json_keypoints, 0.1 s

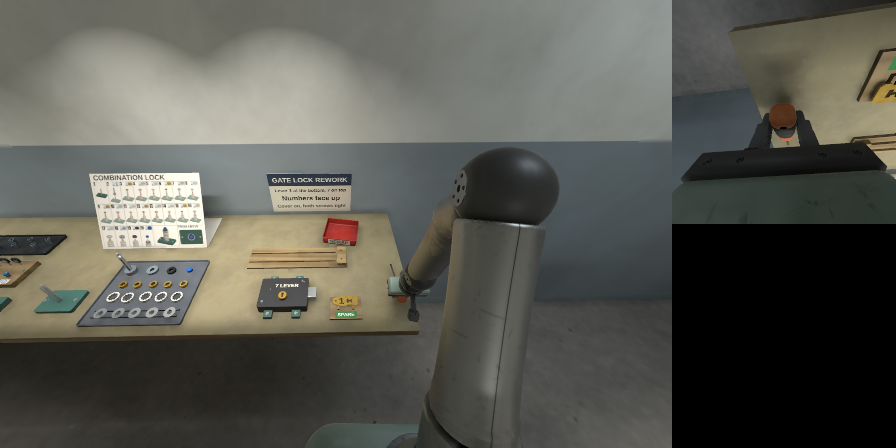R 485 -52 50, 37 0 -93, 0 100 0, 32. Camera 17 151 750, 76 1 -65, 1 -100 0
{"arm": {"points": [440.8, -51.5, 161.5, 484.7, -77.8, 50.0, 484.9, -25.9, 49.8]}}

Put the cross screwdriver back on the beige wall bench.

{"arm": {"points": [439.0, -51.5, 140.8, 480.0, -75.8, 28.1, 480.1, -28.1, 27.9]}}
